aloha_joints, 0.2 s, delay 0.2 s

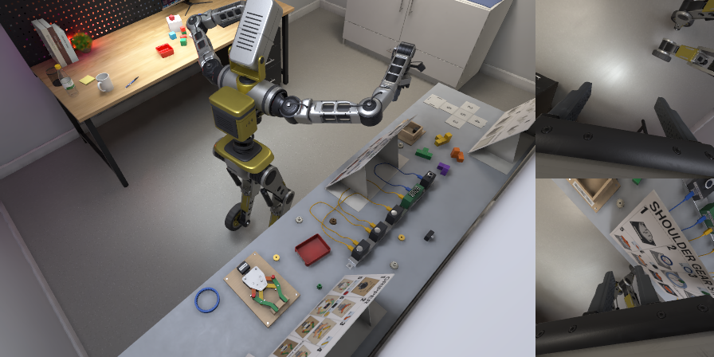R joints 121 70 -100 79 -83 110 44, 423 -473 343, 0 0 -100, -57 -82 0, 31. L joints 118 60 -91 111 112 -107 -25, 370 259 348, 0 0 -100, -98 -18 0, 95. Torso joints 437. Base. Camera -818 -866 1303, 46 43 -78, 64 -77 -5
[2.058, 1.053, -1.580, 1.944, 1.957, -1.860, -0.443, 0.86, 2.112, 1.225, -1.754, 1.375, -1.451, 1.924, 0.765, 0.28, 0.437, 0.000, 0.000, 0.000]

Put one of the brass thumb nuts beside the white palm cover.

[2.057, 1.051, -1.579, 1.943, 1.957, -1.860, -0.442, 0.86, 2.112, 1.226, -1.754, 1.376, -1.451, 1.925, 0.764, 0.28, 0.437, 0.068, -0.007, -0.203]
